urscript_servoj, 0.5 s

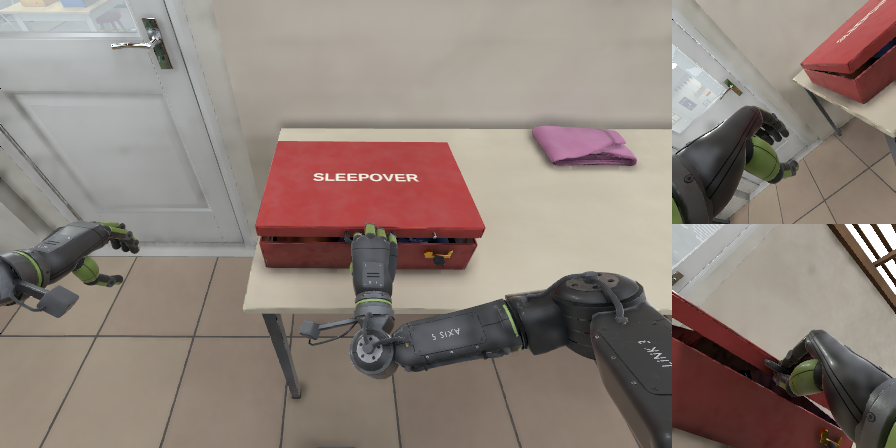R joints 57 23 -110 104 -48 -99 110, 505 -47 126, 89 -2 -45, 45 -1 89, 0, tips 15 38 124, 21 47 125, 4 48 123, -12 47 122, -27 51 108. L joints 49 97 -74 126 29 -23 61, 424 367 155, 30 -6 -95, -94 17 -31, 40, tips 15 -19 124, 21 -74 125, 4 -75 125, -13 -75 122, -27 -77 109. Torso joints 427. Base. Head 0 48. Camera 101 2 614, 67 0 -74, 0 -100 0
servoj([1.0003, 0.4095, -1.9267, 1.8234, -0.8359, -1.7246, 1.9173]) # right
rq_move(255) # right
set_thumb([0.015, 0.038, 0.124]) # right
set_index([0.021, 0.047, 0.125]) # right
set_middle([0.004, 0.048, 0.123]) # right
set_ring([-0.012, 0.047, 0.122]) # right
set_little([-0.027, 0.051, 0.108]) # right
servoj([0.8635, 1.6936, -1.2847, 2.2029, 0.5007, -0.3982, 1.0648]) # left
rq_move(149) # left
set_thumb([0.015, -0.019, 0.124]) # left
set_index([0.021, -0.074, 0.125]) # left
set_middle([0.004, -0.075, 0.125]) # left
set_ring([-0.013, -0.075, 0.122]) # left
set_little([-0.027, -0.077, 0.109]) # left
set_torso([0.427])
set_base([0.000, 0.000, 0.0000])
set_head([0.0015, 0.8369])

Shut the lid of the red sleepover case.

servoj([0.9741, 0.4007, -1.9302, 1.7832, -0.8542, -1.7158, 1.9482]) # right
set_thumb([0.019, 0.054, 0.118]) # right
set_index([0.020, 0.042, 0.123]) # right
set_middle([0.004, 0.047, 0.123]) # right
set_ring([-0.012, 0.046, 0.122]) # right
set_little([-0.027, 0.050, 0.108]) # right
servoj([0.8630, 1.6919, -1.2840, 2.2015, 0.5023, -0.3986, 1.0632]) # left
rq_move(148) # left
set_thumb([0.015, -0.019, 0.125]) # left
set_index([0.021, -0.074, 0.126]) # left
set_ring([-0.013, -0.074, 0.122]) # left
set_base([0.000, 0.000, 0.0002])
